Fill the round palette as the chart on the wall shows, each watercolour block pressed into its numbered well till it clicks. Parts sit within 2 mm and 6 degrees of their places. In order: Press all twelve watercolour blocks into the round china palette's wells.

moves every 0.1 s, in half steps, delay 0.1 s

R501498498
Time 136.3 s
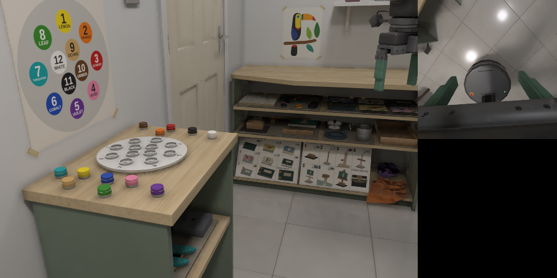C519 R615543468500600500589500546110e639435393

B503500503
B510500512
B520500523
B531500534
B540500545
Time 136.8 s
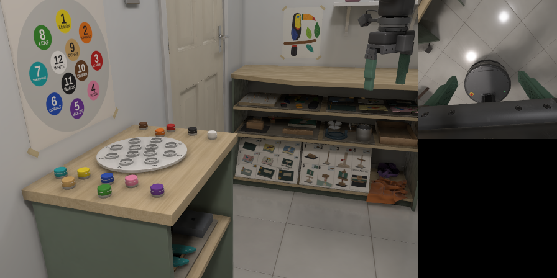C519 R606543470500600500587500550110e635435396

B547501554
B554501561
B559502568
B563503573
B566503575
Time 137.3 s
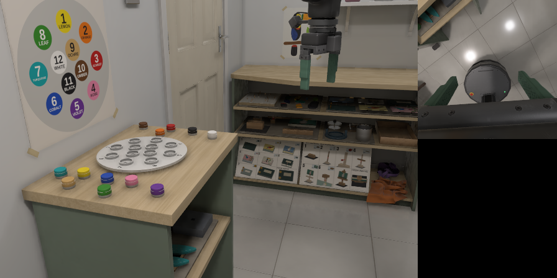C519 R560543479500600500571500571110e605435415

B567503576
B566502575
B563502572
B560502568
B554502562
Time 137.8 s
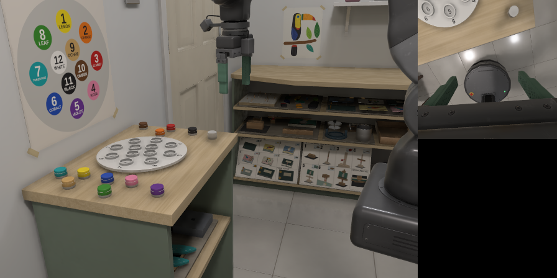C519 R508543475500600500548500587110e570435427

B547501555
B540501546
B531500535
B521500524
B511500513
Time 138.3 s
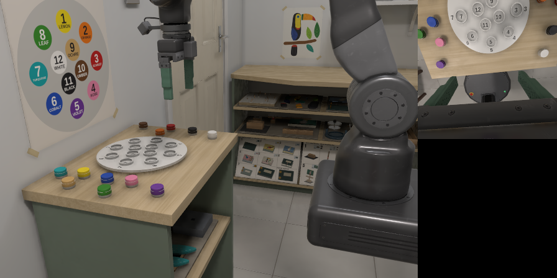C519 R480543466500600500534500594110e549435428

hold
hold
hold
hold
R485510495500486500460
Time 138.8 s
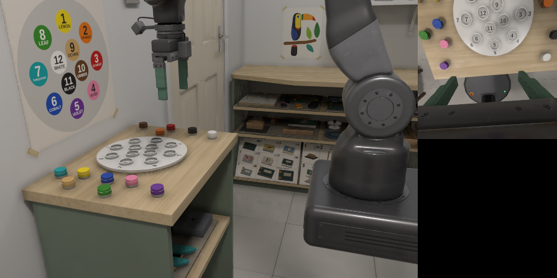C519 R479543465500600500533500594110e548435428

R469518491499474502460
R454528486499470502460
R443536481502470501460
R429544478502470501463
R419550476499468502500
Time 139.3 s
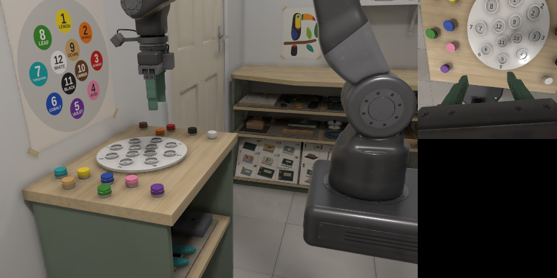C519 R467550462500600500509500600070e538439429

R425548478499468502500
R434540480501470503500
R450528485500470504500
R465520489499472502500
R485510495499484502500
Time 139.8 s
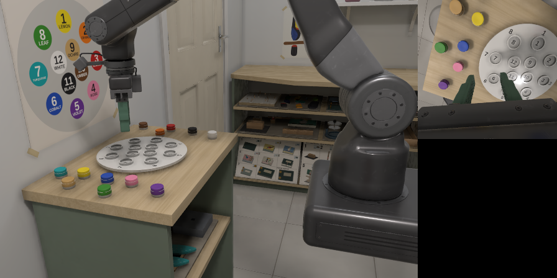C519 R448562457499600500477500597046e519450429

R496502498
hold
R502500501500500500500
R498500499
R485508495
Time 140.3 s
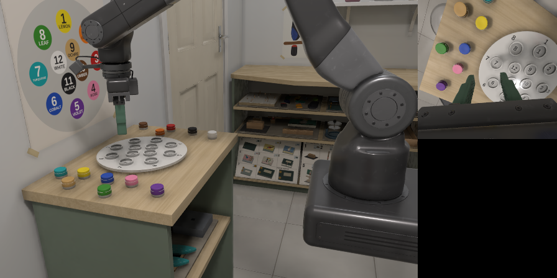C519 R447562457498600500475500597046e518450429

R465518489
R448528484499500502500
R438536482
R434542480
R434544480501500503500
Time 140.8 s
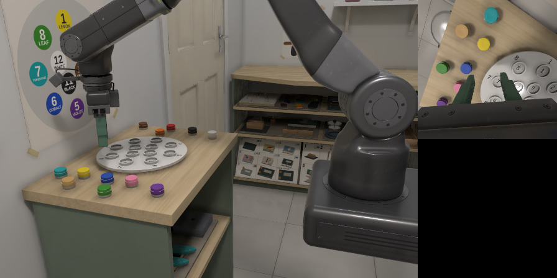C519 R432571452498600499475500597046e506460427

R446538483
R464526488
R483512495499500502500
hold
hold
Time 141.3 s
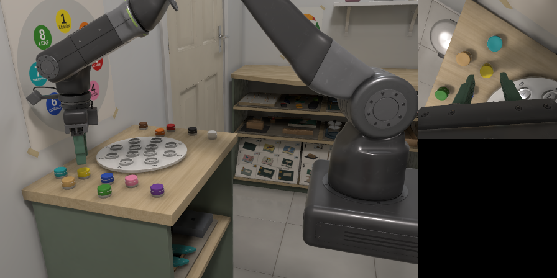C519 R423578450497600499475500597046e499467426

R502498501
hold
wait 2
R504496500
hold
R502498501
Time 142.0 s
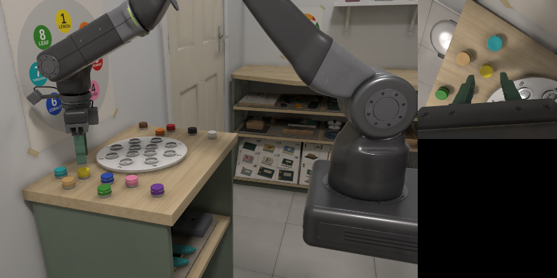C519 R424577450497600499475500597046e499467426

hold
hold
R501512498500496500500
R502524496500492500500
R501532498
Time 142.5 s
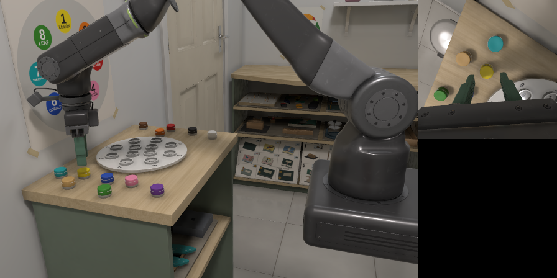C519 R423579449497600499473500596046e498468426

R501530498500498500494
R503524499
R503516499
R502508501500500500504
hold
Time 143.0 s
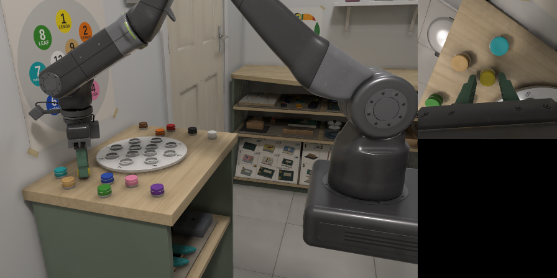C519 R423586449497600499471500596040e495472426

hold
R502498501499500502460
hold
hold
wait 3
R503478499
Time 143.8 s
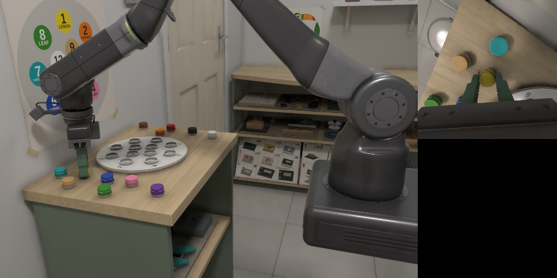C519 R423586449496600499471500596028e495471427

R503458503
R506444516500504500500
R511444535500506500500
R519462567500506500500
R525482594500506500500
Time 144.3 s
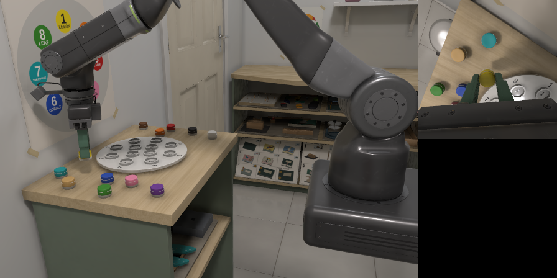C519 R425575455496600499474500597028e500466428

R528496606500508500500
R529500604500508500500
R527504593501506498500
R523508578501506498500
R516510559502504501500
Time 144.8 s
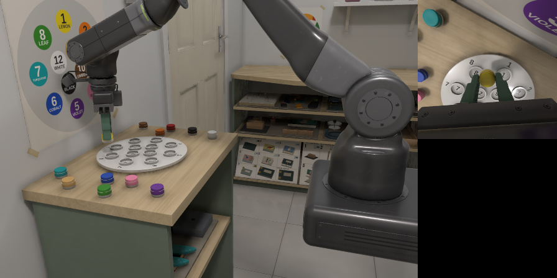C519 R432575484497600499481501598028e502468444

R512510542
R508506521
hold
hold
hold
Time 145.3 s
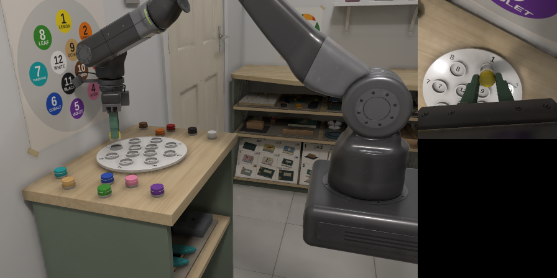C519 R434577490496600500482500598028e502469447

hold
R502510501
R502520501
R503522499
R503516499
R501514498
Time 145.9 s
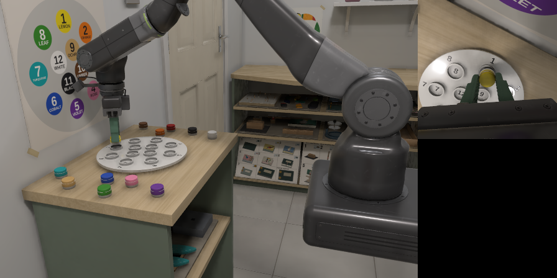C519 R434580490496600500482500598028e501471448

R501514498
R503512499
R503510499
R502508501
hold
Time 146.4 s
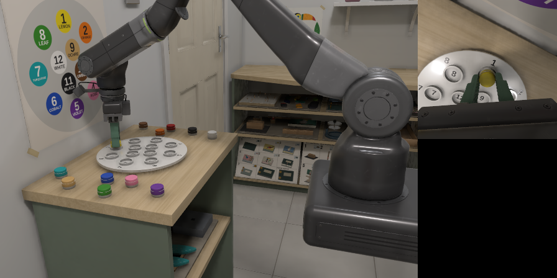C519 R434583490496600500482500598028e500472448

hold
R502504501500500500514
R502502501500500500509
hold
hold
hold
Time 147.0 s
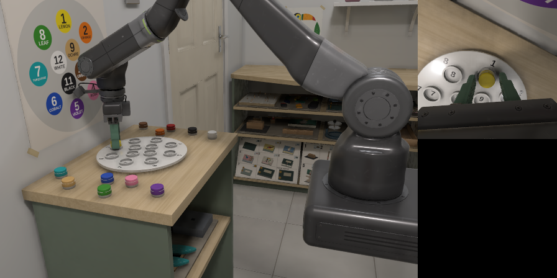C519 R434584490496600499482500598042e500473448

hold
hold
R501494498
R501482498
R504468502500498500500
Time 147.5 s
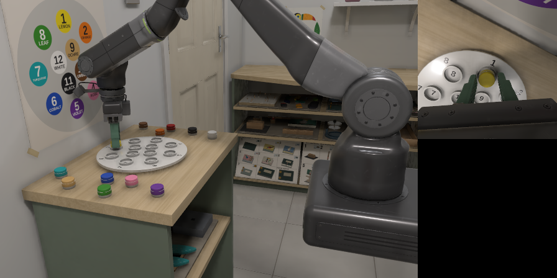C519 R434582490496600499482500598037e500472448

R517460516500490500500
R532460536501482498509
R551474559501478498500
R564492574501476498500
R570498581501476498500
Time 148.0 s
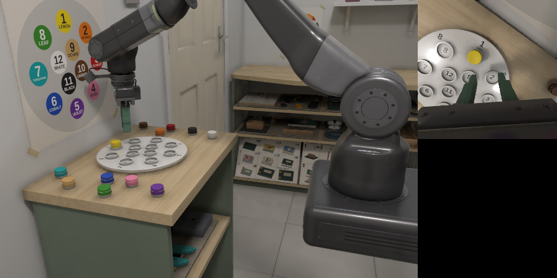C519 R442575500497600499468500595037e506467451

R568500580501476498500
R561504570501476498500
R552508560502478496500
R540508544502478496500
R528508530501478498500
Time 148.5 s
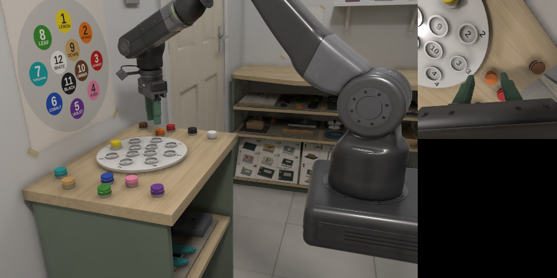C519 R459577520500600499446501584046e513467464

R515504515502486501500
R507500505
hold
hold
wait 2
R500498496
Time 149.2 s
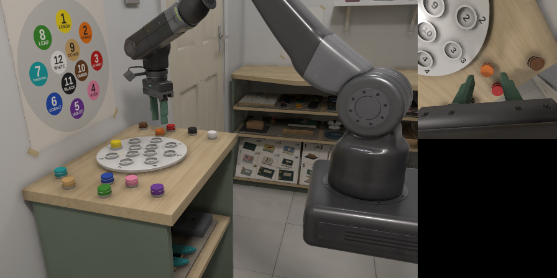C519 R461577522500600500440500580046e514467465

hold
hold
R501498498
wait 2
R501522498
R501542498500500500493
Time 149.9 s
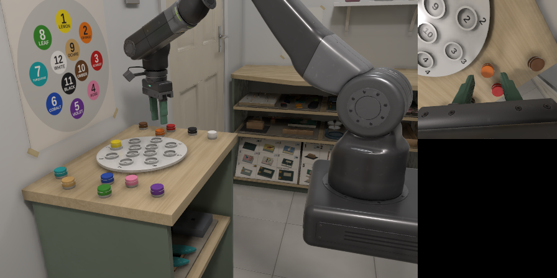C519 R461578522499600500441500580046e513467465

R501542498
R503528499
R503514497
hold
hold
